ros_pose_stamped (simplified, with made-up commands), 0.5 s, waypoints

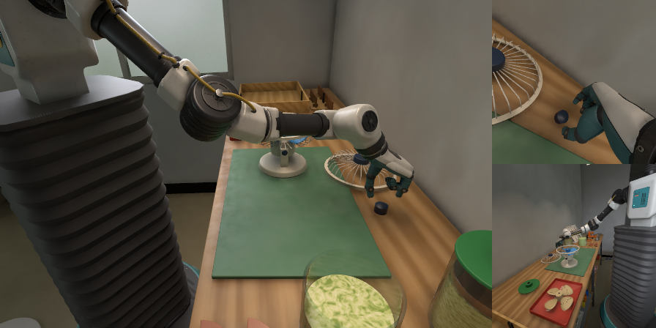R 398 -687 61, -1 1 -100, 61 -79 -1, 35, tips 15 12 124, 15 81 126, 6 43 74, -10 40 66, -22 39 60. Base. Camera -258 -802 490, 66 57 -49, 63 -77 -5
pose: {position: {x: 0.3983, y: -0.6872, z: 0.0609}, orientation: {x: -0.946, y: -0.323, z: 0.003, w: 0.004}}
gripper: {position: 0.0350}
thumb: {thumb_x: 0.0150, thumb_y: 0.0124, thumb_z: 0.1242}
index: {index_x: 0.0150, index_y: 0.0815, index_z: 0.1256}
middle: {middle_x: 0.0057, middle_y: 0.0434, middle_z: 0.0741}
ring: {ring_x: -0.0098, ring_y: 0.0404, ring_z: 0.0659}
little: {little_x: -0.0217, little_y: 0.0388, little_z: 0.0596}
base: {forward: 0.0000, left: 0.0000, turn_left: 0.000}

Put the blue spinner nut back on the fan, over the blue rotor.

pose: {position: {x: 0.3988, y: -0.6854, z: 0.0587}, orientation: {x: -0.946, y: -0.323, z: 0.004, w: 0.000}}
thumb: {thumb_x: 0.0148, thumb_y: 0.0116, thumb_z: 0.1242}
index: {index_x: 0.0149, index_y: 0.0813, index_z: 0.1256}
middle: {middle_x: 0.0057, middle_y: 0.0434, middle_z: 0.0742}
ring: {ring_x: -0.0098, ring_y: 0.0405, ring_z: 0.0660}
little: {little_x: -0.0215, little_y: 0.0387, little_z: 0.0595}
base: {forward: 0.0003, left: 0.0001, turn_left: 0.001}
